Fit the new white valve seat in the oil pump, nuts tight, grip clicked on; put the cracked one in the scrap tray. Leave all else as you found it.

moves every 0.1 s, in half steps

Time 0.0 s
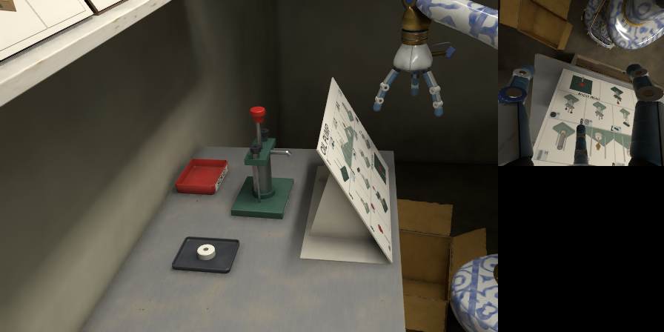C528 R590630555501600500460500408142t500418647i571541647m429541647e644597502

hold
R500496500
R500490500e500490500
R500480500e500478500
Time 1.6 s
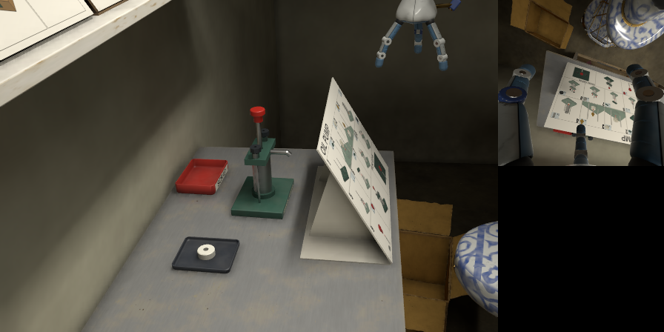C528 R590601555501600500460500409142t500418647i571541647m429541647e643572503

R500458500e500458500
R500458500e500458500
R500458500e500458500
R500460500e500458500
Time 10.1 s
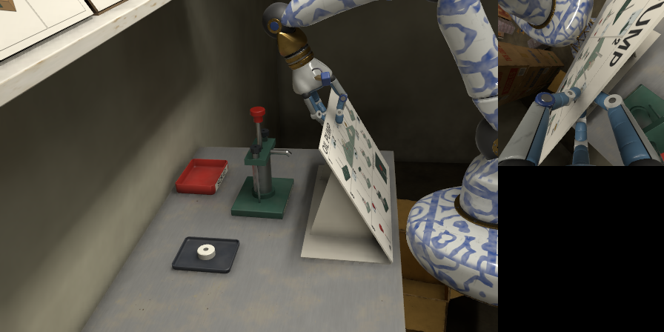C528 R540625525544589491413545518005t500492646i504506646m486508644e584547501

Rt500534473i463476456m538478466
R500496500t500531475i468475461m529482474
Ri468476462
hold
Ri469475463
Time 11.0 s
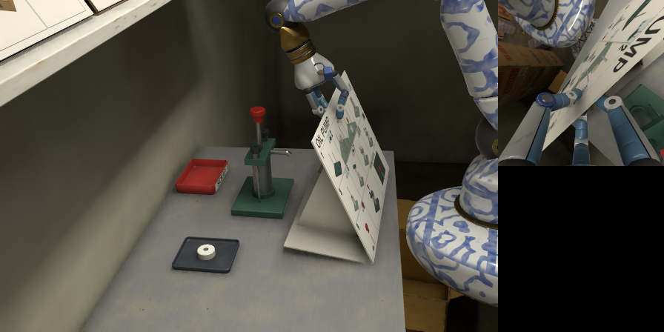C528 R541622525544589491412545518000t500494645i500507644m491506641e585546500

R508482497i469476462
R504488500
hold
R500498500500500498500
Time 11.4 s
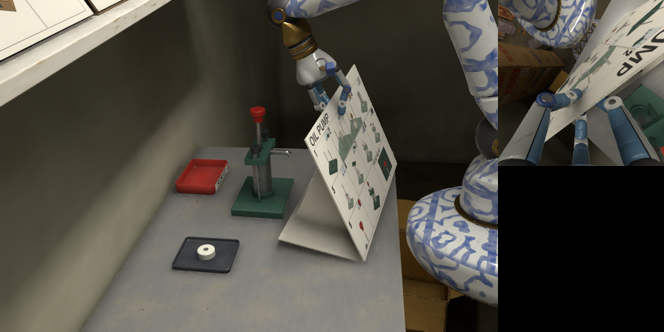C528 R542620525544589491412545518000t500494644i500507644m491506641e587545499

hold
hold
R506486495
R509474491
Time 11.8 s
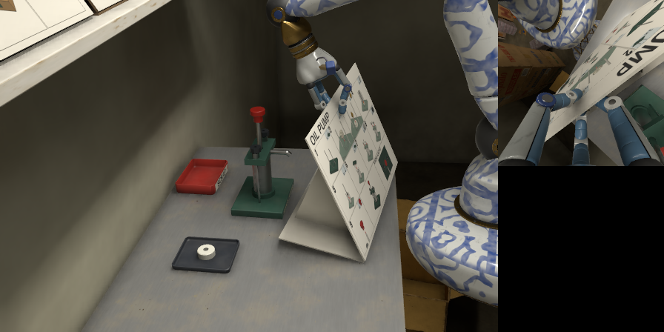C528 R542618524545589491413545518000t500494644i500507644m490506641e587545499

R508476477
R498486462
R491494445
R487498429
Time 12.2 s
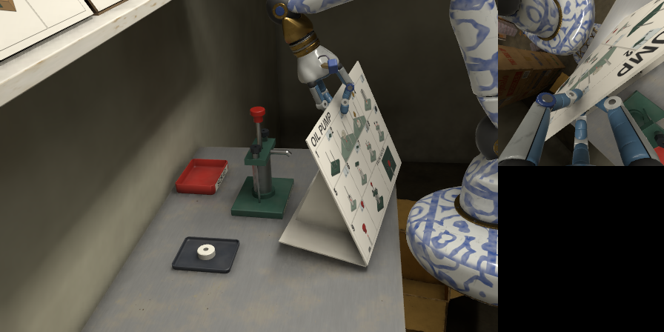C528 R542616515545589491413545518000t500494644i500507644m490506641e589544497

R486498417
R483498411
R483498407
R483498407
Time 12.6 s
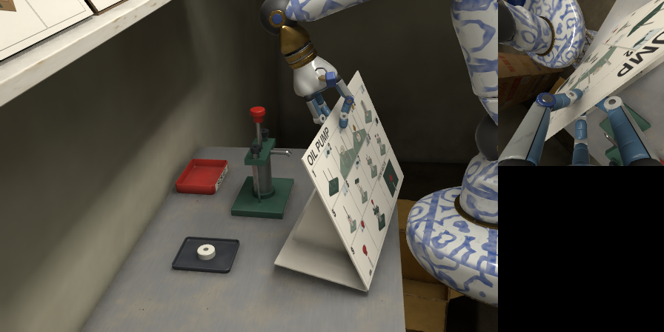C528 R538616496545589492413545518000t500494644i500507644m490506641e589544492

R483498407
R481498407
R481498407
R483498407
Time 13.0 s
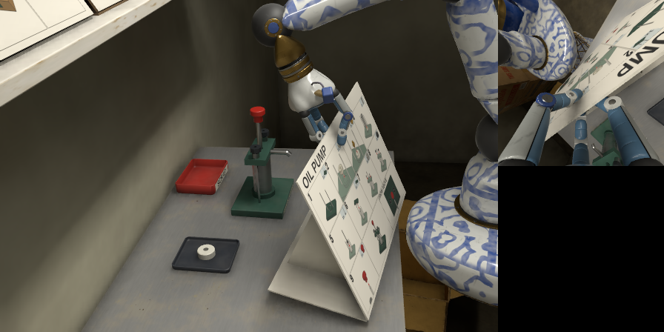C528 R534616477545589492413545518000t500494644i500507644m490506641e586544488

R483498407498498500500
R481498407
R481498407498496500500
R481498407498494500500
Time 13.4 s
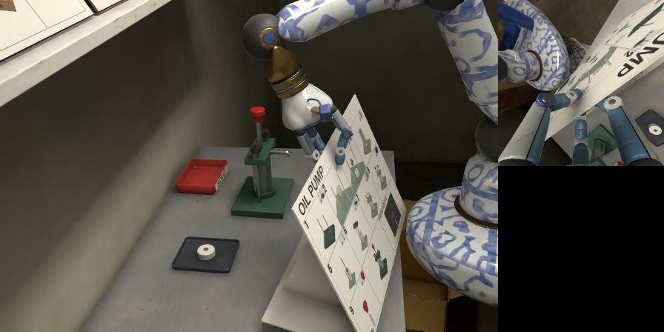C528 R530616457545589493412545515000t500494644i500507644m490506641e580547483

R481498407498492500500
R481500407498492500500
R481500407500494500500
R479498410500494500500
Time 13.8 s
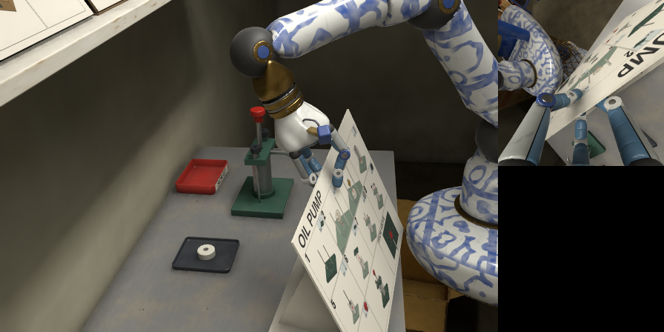C528 R525616438545589495411545511000t500494644i500507644m490506641e572553476

R479498410498492500500
R481500411498492500500
R484500421498494500500
R485500431498494500500
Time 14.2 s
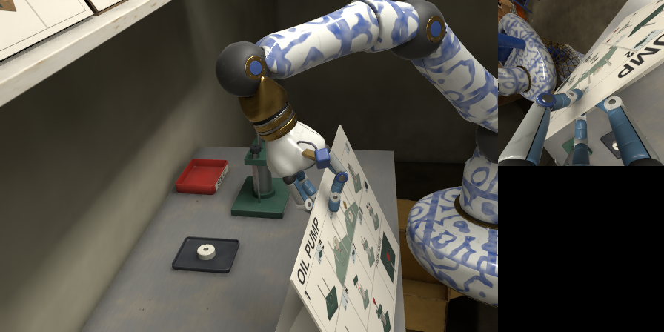C528 R522616420545589497411545506000t500494644i500507644m490506641e563562466

R489500449
R493500465500498498500
R496498482
R497498494
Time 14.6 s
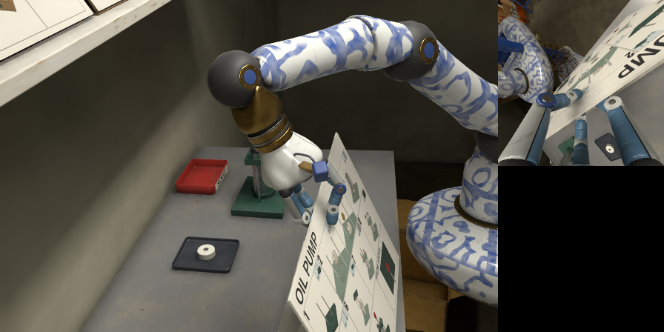C528 R520616413546589498411546504000t500494644i500507644m490506641e559568459

hold
hold
R500514500
R498530500
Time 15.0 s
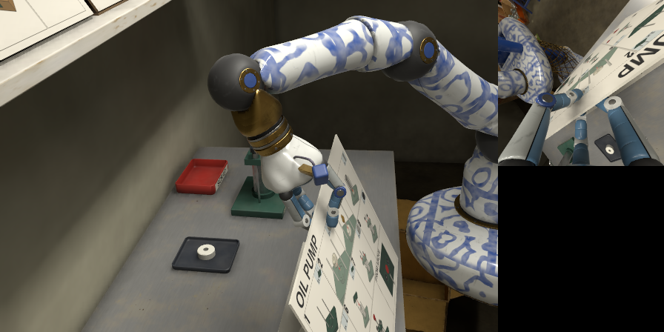C528 R520618413546589498411546504000t500494644i500507644m490506641e559568459

R492532503
R486524505
R480516506
R476512506m529483474
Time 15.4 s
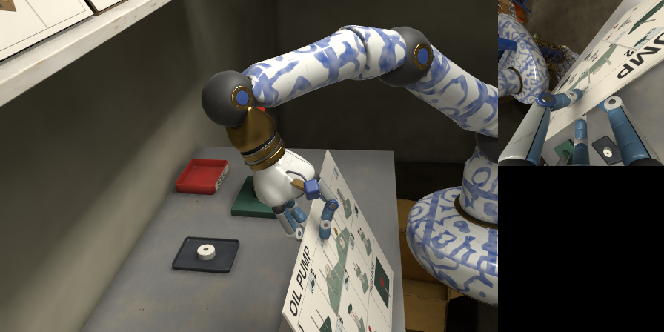C528 R517623414546589498411546504000t500494644i500507644m490506641e557571460

R478512506
R482512506500500502500t500523484i474481474m523486482
R488508505t500508495i490492493m509495495
Rt500499500i501500500m500500501
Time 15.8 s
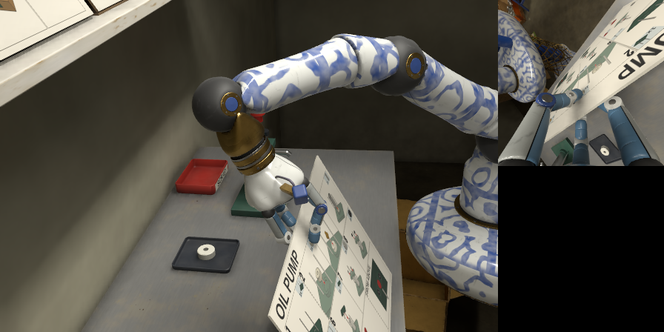C528 R513625415545589498411545504001t500494645i500508644m490506642e554574459

Rt500499500i501500500m499500500
R502500500t500499500i501500499m498501500
Rt500498499i501500499
Rt500492500i507502500m495503501
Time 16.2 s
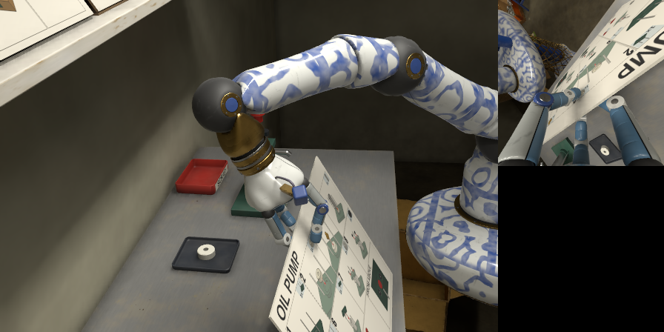C528 R513626415545589498411545504006t500491645i502509644m488508642e554574459

Rt500483501i519506501m487507503
Ri523508501m486507503
Rt500490501i522507501m489506503
Ri517503501m495502502
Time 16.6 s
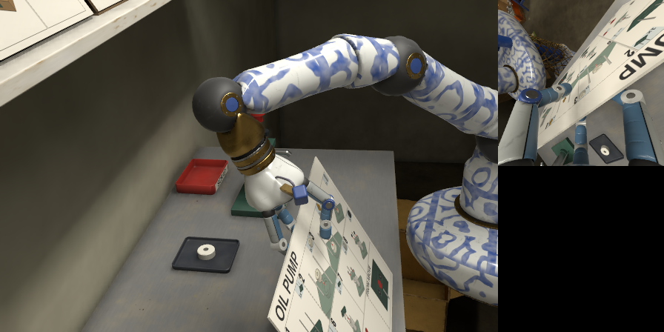C528 R514626415545589498411545504040t500475646i525517645m475515645e554574459

Ri504498501m500500501
Ri496496501m502499501
Ri493496501m503498501
Ri493496500
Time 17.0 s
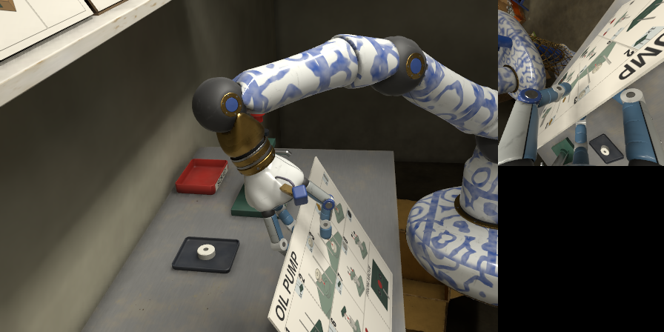C528 R513626415545589498411545504039t500474646i525515647m476514647e554574459

Ri495496500m502499500
Ri496497499
Ri497497499
hold
hold
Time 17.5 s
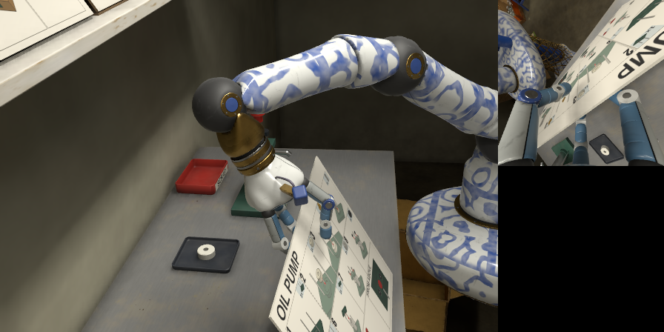C528 R513626415545589498411545504035t500474646i521513647m477513647e554574459

R488480501501500506500i499498500
R474460500499500514500i500498500
R468444501500500522500
R468438505501500528500i501499500
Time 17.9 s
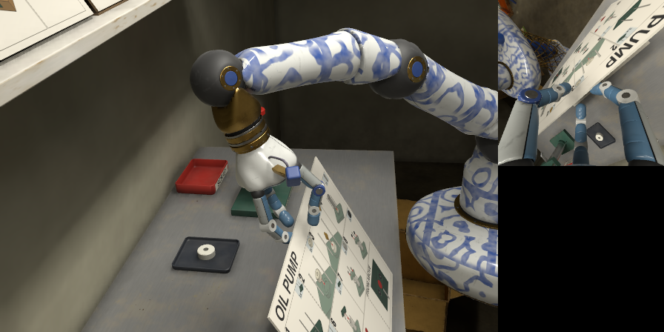C528 R508617415535594498406535504035t500474646i521512647m477513647e554575457

R476440518503500532500
R487448537503502530500i501501500
R506466568502502526500
R523484594502504522500
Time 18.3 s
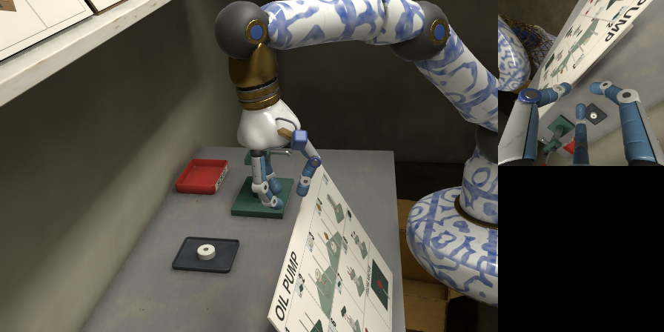C528 R506609426515599500401515506035t500474646i522512647m477513647e564562463

R532492607504504520500i501501500
R533492609504504518500
R530494608504504518500
R532494607504504518500
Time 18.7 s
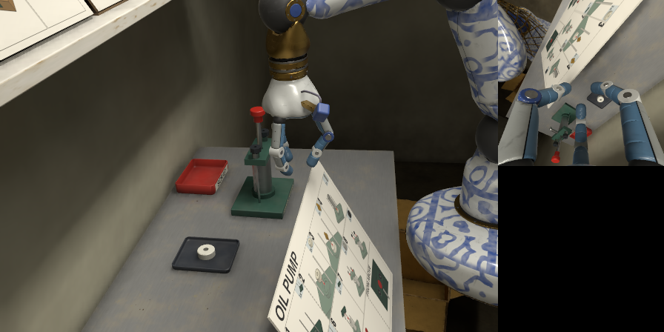C528 R512607449501600501400501509036t500474646i522513647m477513647e585546477

R532494607504506518500
R530496608504506518500
R529502610504504516500
R525508610504504516500
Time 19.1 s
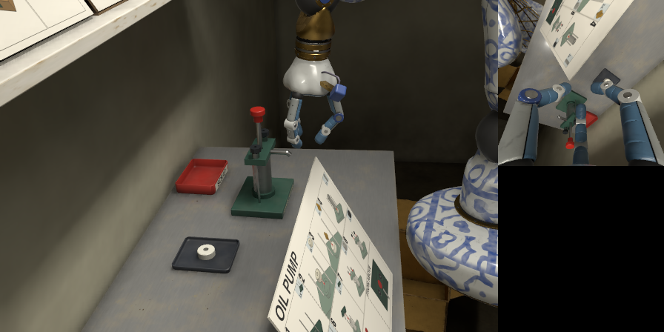C528 R519607472489599503401488512036t500474646i522513647m477513647e604539484

R520520609504506516500
R518530605503506514500t500501501i498499500m502499500
R514540603503504512500t500504499i493496497m507496497
R510548600501504510500t500501501i498499500m502499500
